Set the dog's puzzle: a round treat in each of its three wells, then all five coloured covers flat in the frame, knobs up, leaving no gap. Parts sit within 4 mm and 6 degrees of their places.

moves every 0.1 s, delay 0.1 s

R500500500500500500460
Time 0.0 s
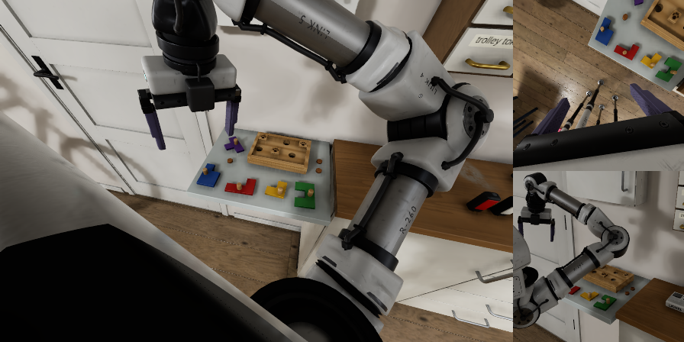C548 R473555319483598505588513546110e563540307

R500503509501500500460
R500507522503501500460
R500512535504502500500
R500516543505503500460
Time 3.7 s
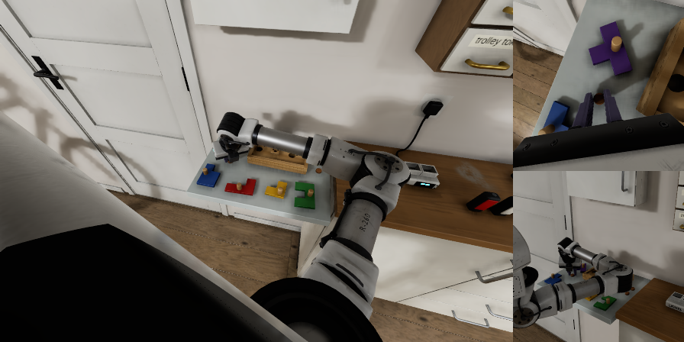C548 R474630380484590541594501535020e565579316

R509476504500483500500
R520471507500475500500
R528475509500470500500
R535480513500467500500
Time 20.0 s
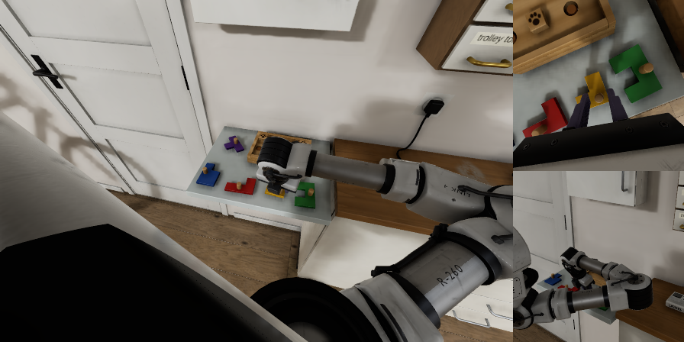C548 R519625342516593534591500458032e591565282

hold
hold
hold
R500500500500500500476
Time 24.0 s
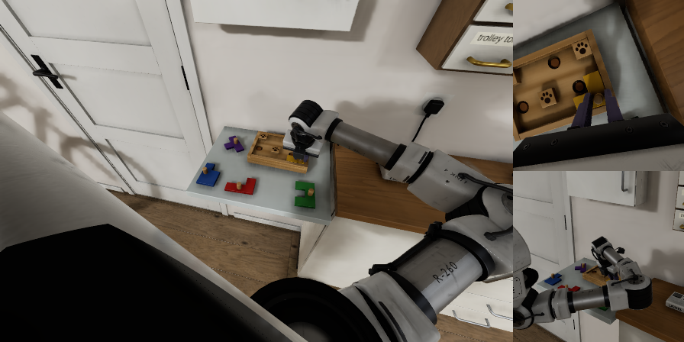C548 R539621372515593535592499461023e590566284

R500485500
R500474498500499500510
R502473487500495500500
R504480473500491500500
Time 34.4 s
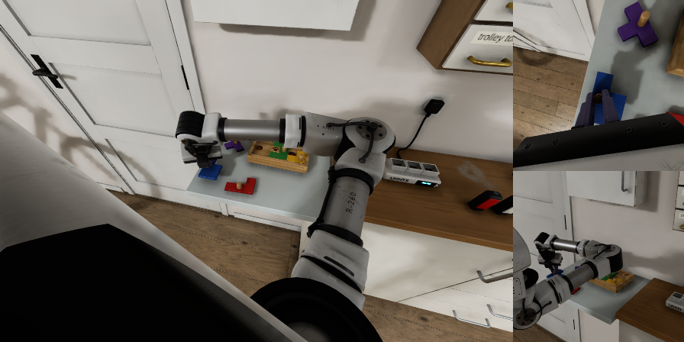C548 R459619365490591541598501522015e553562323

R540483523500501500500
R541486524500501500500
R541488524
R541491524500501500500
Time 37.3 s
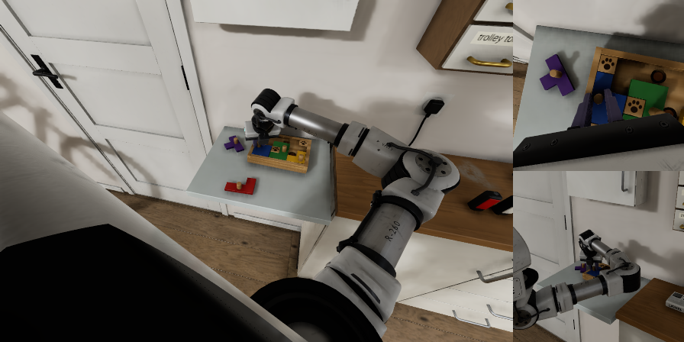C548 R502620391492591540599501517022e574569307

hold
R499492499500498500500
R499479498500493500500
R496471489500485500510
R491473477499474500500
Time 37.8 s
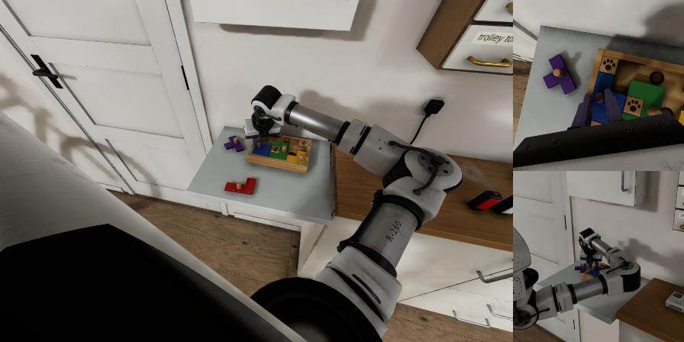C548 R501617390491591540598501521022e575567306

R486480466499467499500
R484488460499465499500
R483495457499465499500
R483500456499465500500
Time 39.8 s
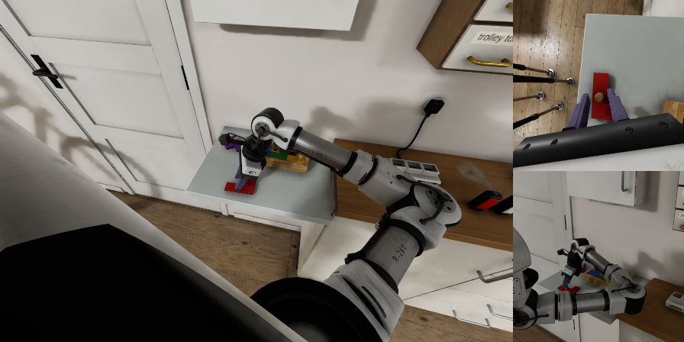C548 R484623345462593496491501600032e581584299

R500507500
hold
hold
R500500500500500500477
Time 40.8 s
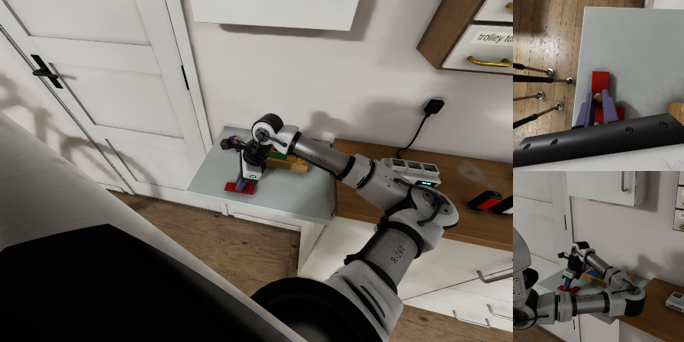C548 R484627345462593495491501600014e581586299

R504481506500521500500
R508478511500530500500
R510482516500533500500
R513485520500535500500
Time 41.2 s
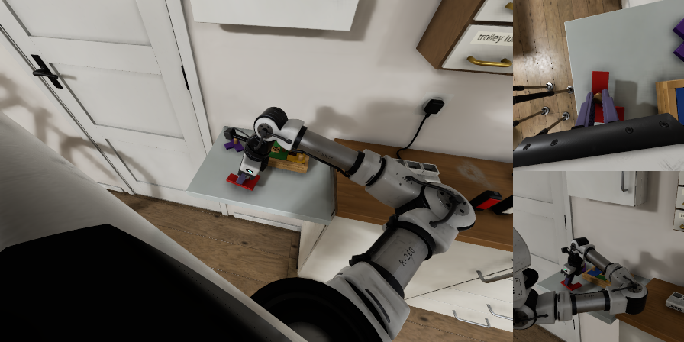C548 R487620349463593507522501597014e583581297

R514487522501536500500e503486496
R515490522501536500500e500484498
R515491522500536500500e498482501
R515492522500536500500e497482503
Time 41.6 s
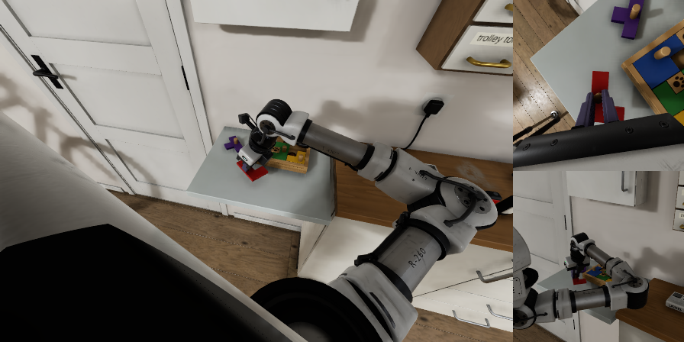C548 R493614358472593525567501574014e585573295

R515491523500536500500e495482506
R516494522500536500500
R516495523500536500500
R516494523500536500500
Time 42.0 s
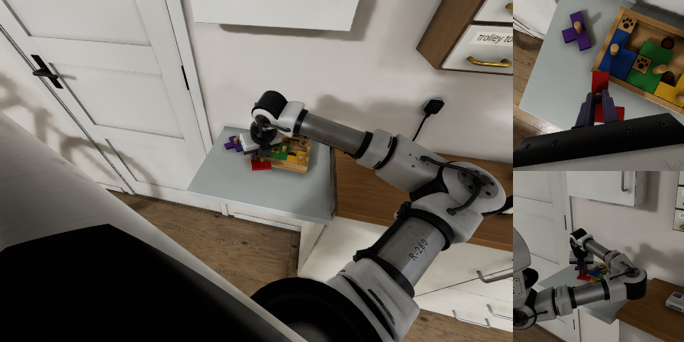C548 R499612367487593535595501531014e583567297

R515494522500536500500
R516495522500536499500
R516496523500536499500
R516496523500536500500
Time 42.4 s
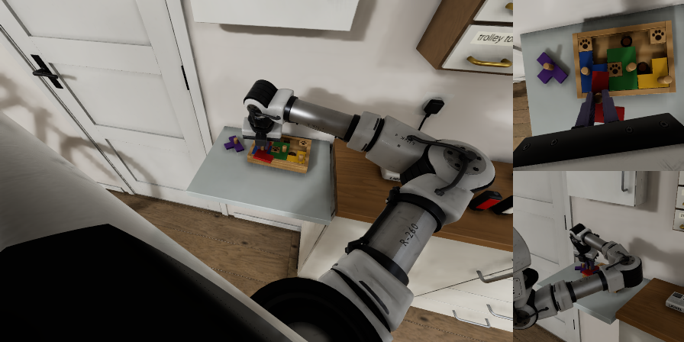C548 R506610377507593536598501480014e577560302

R516497522501536500500
R516497522501536500500e479496519
R515498522500536499500e477498520
R515498522500536500500e476500520
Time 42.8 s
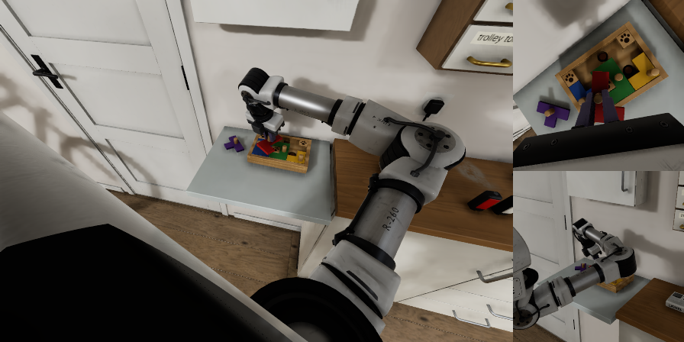C548 R513609386524593528575500434014e569557310

R515499522500536500500
R516500522500535500500
R515502522500535500500
R513505519500533500500e472496516
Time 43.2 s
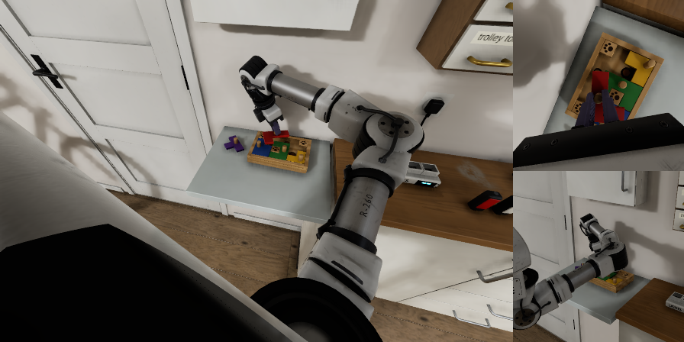C548 R519609395535593512533499405014e558557318

R510507515500528500500e475495513
R506504509501517499500
hold
R501500500500501500500
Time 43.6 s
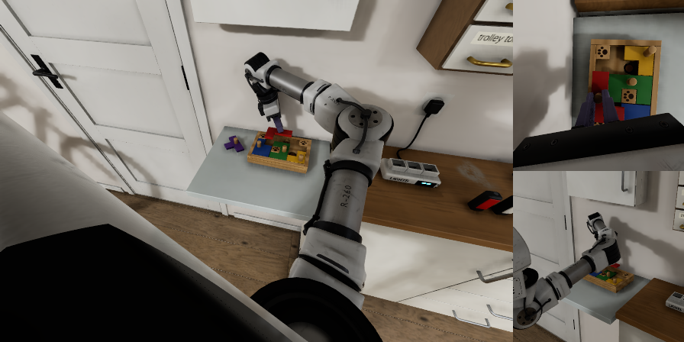C548 R523611400538593499499500400014e549556324

hold
R500500500
R500502500
R500508501
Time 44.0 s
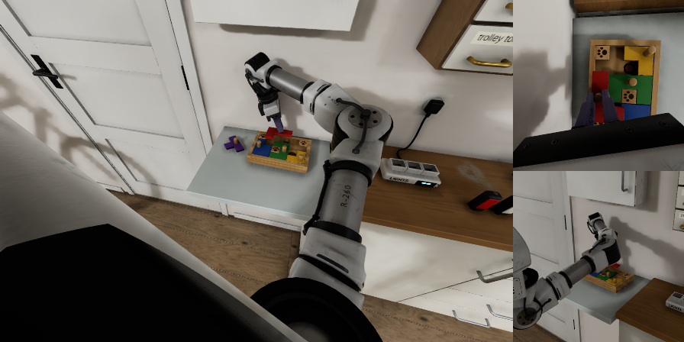C548 R523611400538593499499499400014e549556324

R500515501
R500516500500499500500
R500514500
R500511500
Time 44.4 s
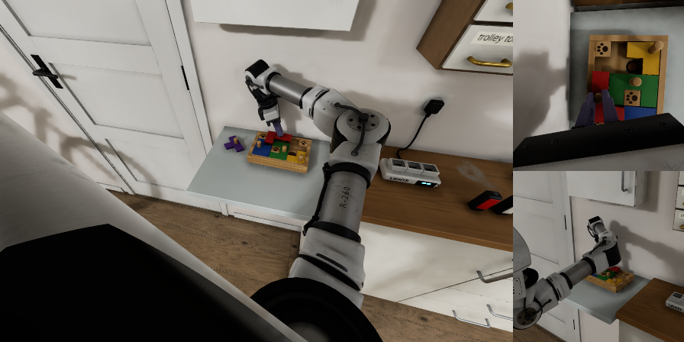C548 R523617400538593499500499400014e549559324

R500509500
R500507500
R500506500
R500504500
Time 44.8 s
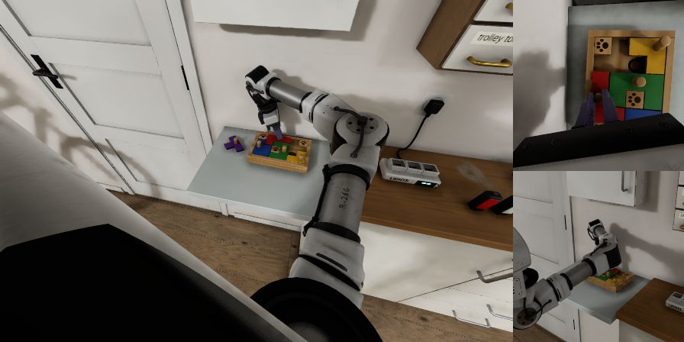C548 R523620400538593499500499400014e549561324

hold
hold
R500501500500500500510
R500501500500500500508
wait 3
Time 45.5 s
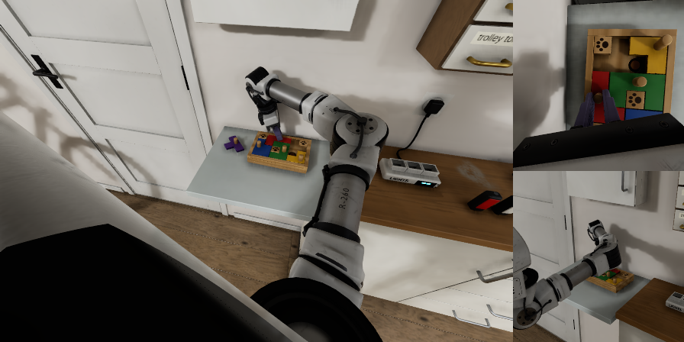C548 R523621400538593499500499400023e549561324

hold
R499492500500499499500
R497479500500498499500
R487470501500494499510
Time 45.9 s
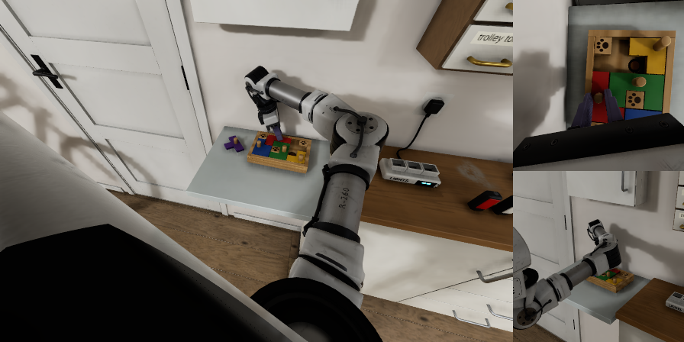C548 R522619400538592500501499400022e549561324

R472471502501490498500
R458479503501487497500
R451488503500486497500
R449497503500486497500
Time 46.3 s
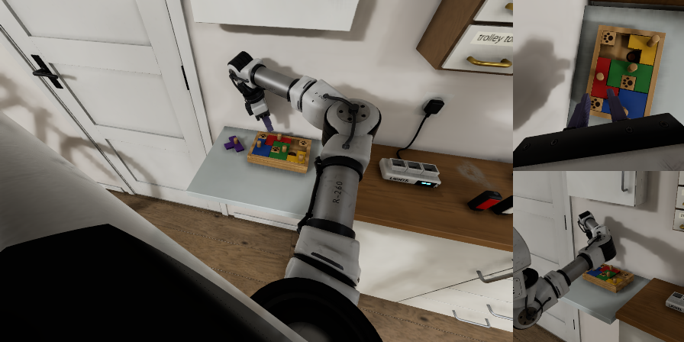C548 R510608401541591506516500401032e543555326

R448504503501486497500
R449511503501486497500
R452518503501487497500
R462523503501488498500
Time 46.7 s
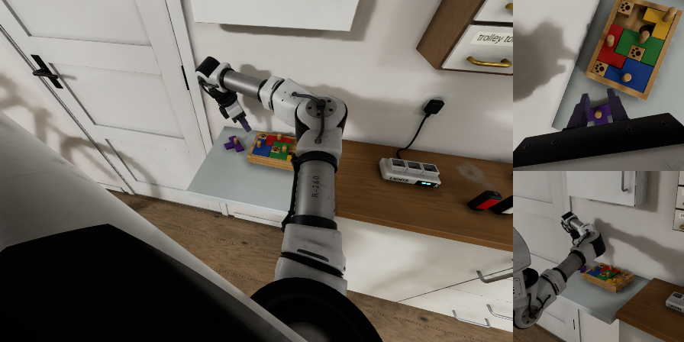C548 R489611403542589515535499406032e531555330

R475525502501490499500
R488520501501493499500
hold
hold
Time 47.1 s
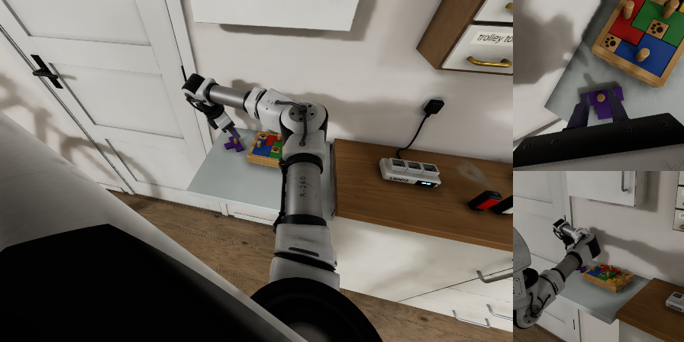C548 R479620403542588522547499411032e524559332

hold
hold
R501507500
R501513500500500501500
R501516500
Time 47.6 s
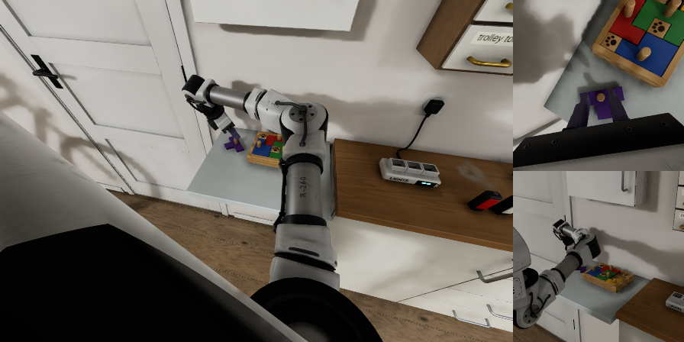C548 R480621403542588522547500412032e524560332

R501513500500500501492
R500510499
R500506500
hold
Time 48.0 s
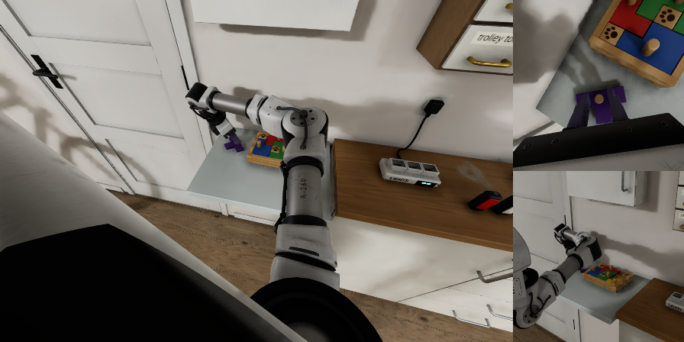C548 R480626403541589522547500412025e525562333

hold
R500500500500500500476
hold
hold
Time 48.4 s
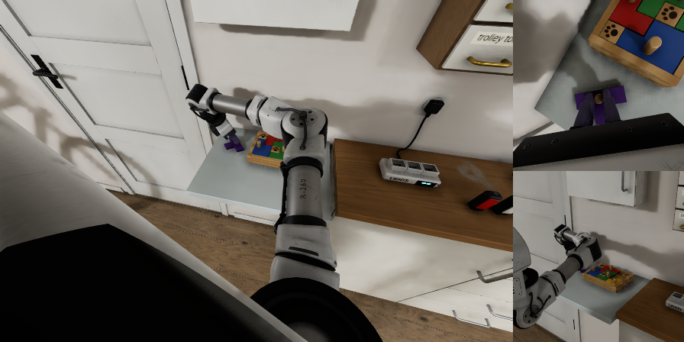C548 R480627403541589522547500412015e525563333

hold
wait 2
R500485500
R501470499500499500500
R504463498500492500500
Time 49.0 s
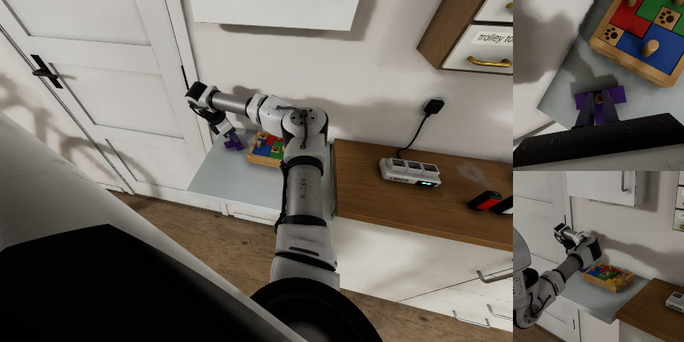C548 R480623403541589522547500412014e525562332

R508467498500483500500
R517476497500474499500
R524483495500468499500
R528489493500465500500
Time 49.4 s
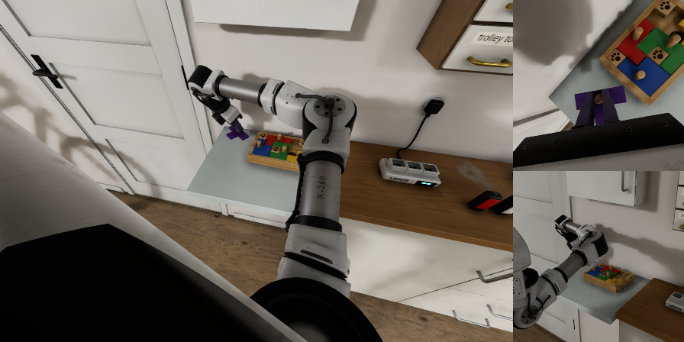C548 R485611402534588532569500428014e534554329

R529491492499464500500
R530493492499464500500
R530494492500464500500
R529496492500464500500
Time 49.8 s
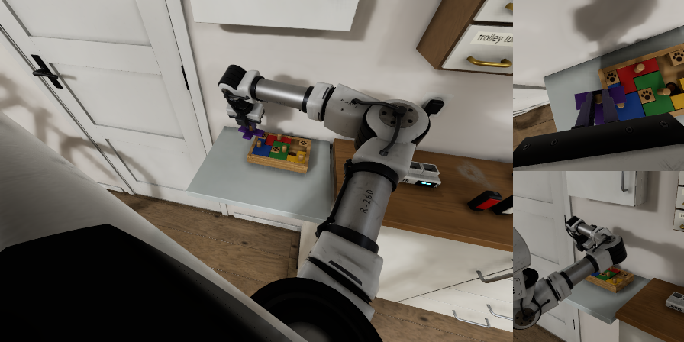C548 R497607399513589544596500471014e557551317

R529496492500464499500
R530497493500464499500
R530498492500464500500
R530499492500464500500
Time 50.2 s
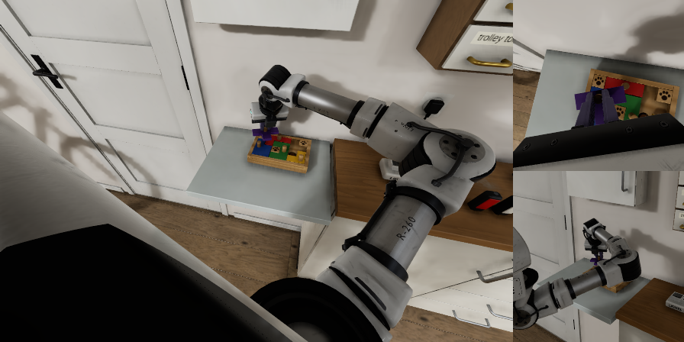C548 R509605396490589545597499522014e574556304

R530499492500464500500
R530500492500464499500
R530502491500463499500
R530505491500463499500
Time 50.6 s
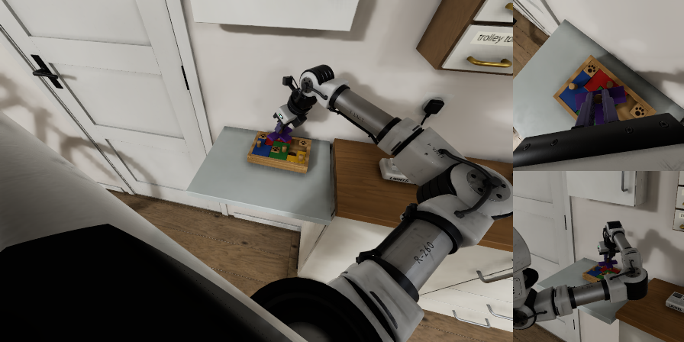C548 R521605392469589535574499567014e584566295

R529507492500464500500
R524510493500467500500
R518512494500472500500
R510509497500483499500
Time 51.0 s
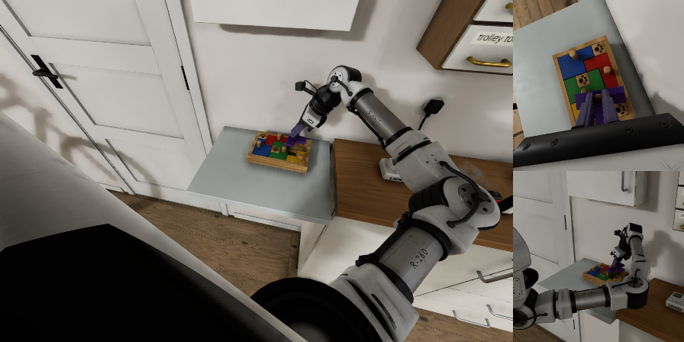C548 R532609389456588516534500594014e585574294

R503504499
hold
R500500500500500500500
hold
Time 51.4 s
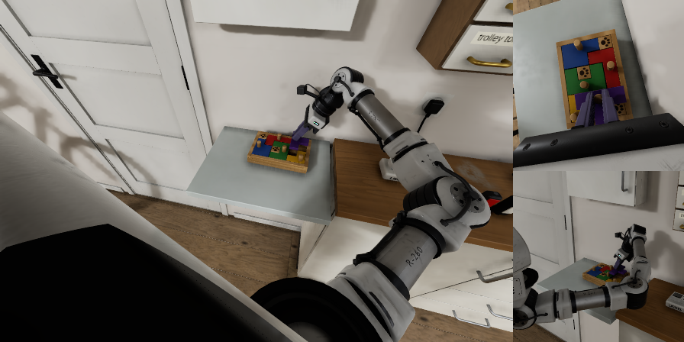C548 R534610388455589511524500597014e584575296

hold
R499508501
R499515502499500500500
R499517501
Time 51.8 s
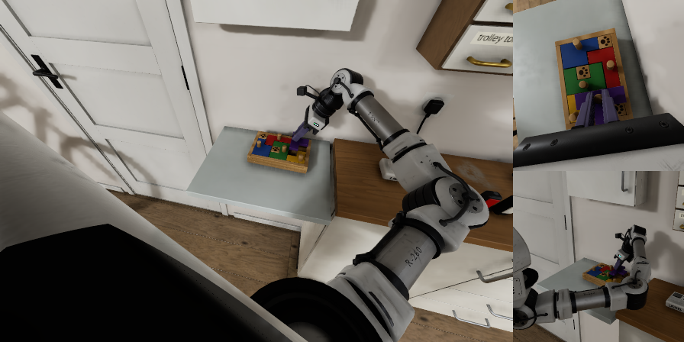C548 R534612389455589511524500597014e584576296

R499514501
R500511500
R500509500
R501507500
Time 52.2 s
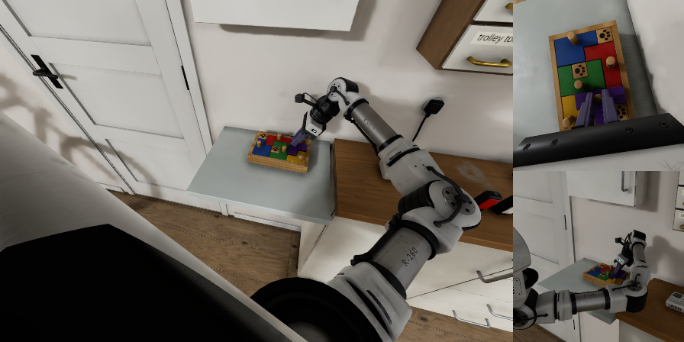C548 R534618389455589510524501597014e584579296

R500506500
R500504500
hold
hold
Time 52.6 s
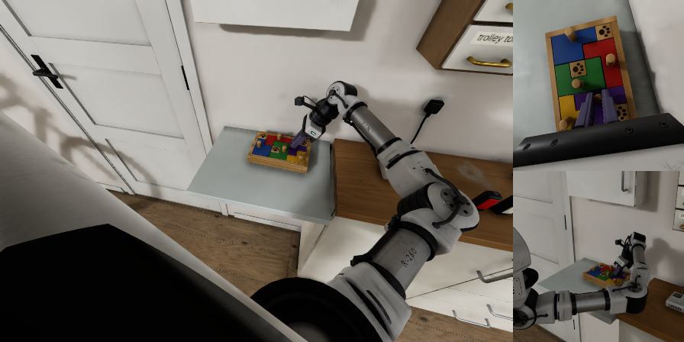C548 R534620389455589510524501597014e584580296

R500501500500500500510
R500501500500500500508
hold
hold
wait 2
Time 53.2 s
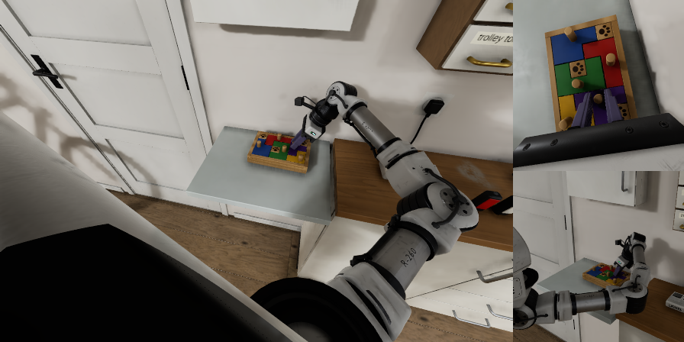C548 R534620389455589510524501597022e584580296

R500493500502501497500
R500483500506503492500
R499473499509506485528e506473490
R497466498512509480500e504463491
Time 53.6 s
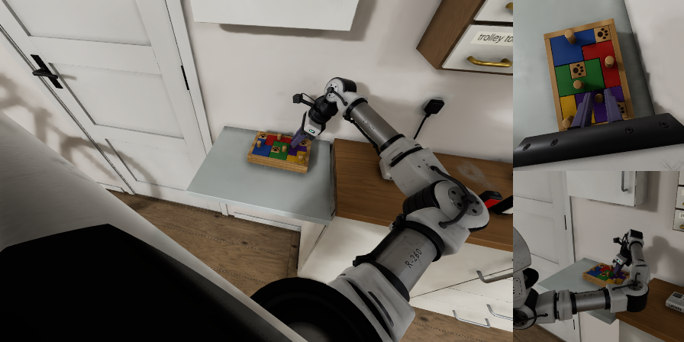C548 R534616389462591516526494596022e584577295

R495464497513509478500e501459492
R494465496512509478500
R494473495510508482500
R494482496507505487500
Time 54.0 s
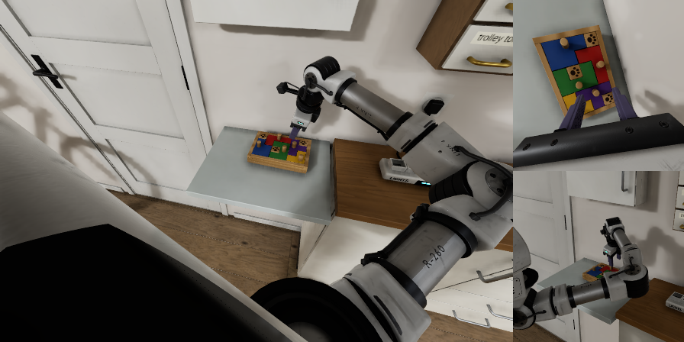C548 R532601388494593536533468589050e585561292

R497492498504503493500
R499497499
hold
R500500500
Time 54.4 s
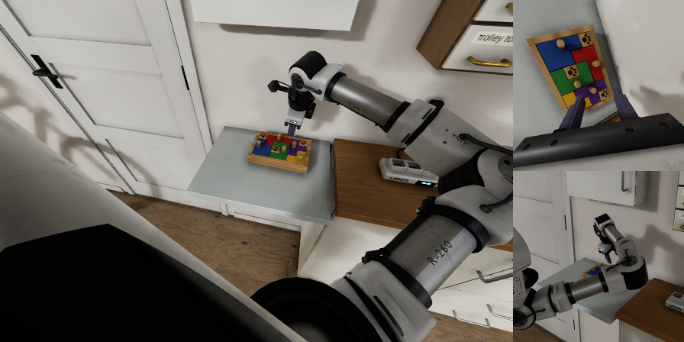C548 R531598387504591541533460586050e583554291

hold
hold
hold
hold
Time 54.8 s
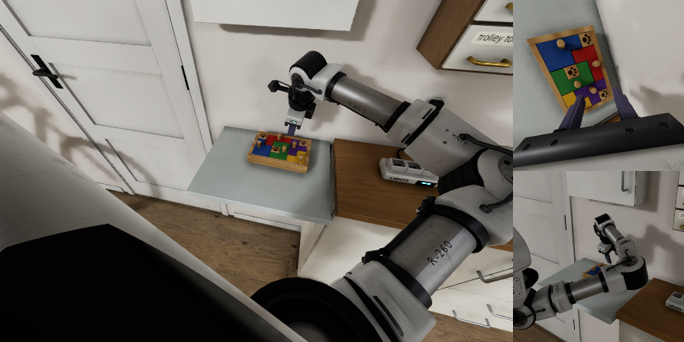C548 R531598387504591540533461586050e583554291

hold
hold
hold
hold
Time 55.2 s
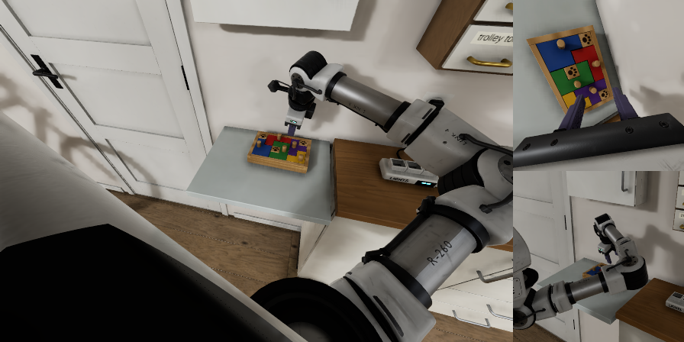C548 R531598387504591540533461586050e583554291

done
